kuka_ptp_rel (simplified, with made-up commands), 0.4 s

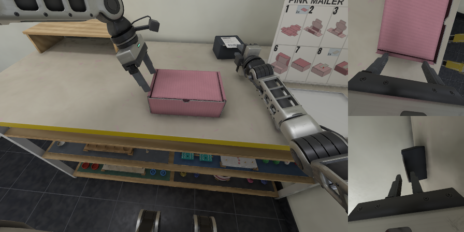R joints 49 16 -27 53 -165 10 -74, 770 -226 77, 99 14 -7, -7 -1 -100, 24. L joints 109 36 -113 84 122 -66 -51, 510 124 90, 0 -36 -93, -100 -1 0, 90. Torso joints 355. Base. Head 5 50. Camera 116 7 373, 64 6 -76, 9 -100 0

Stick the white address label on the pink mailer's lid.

R: PTP_REL {A1 6.11, A2 -2.27, A3 -4.44, A4 -11.56, A5 2.65, A6 -6.02, A7 -0.04}
L: GRIP(90.1)
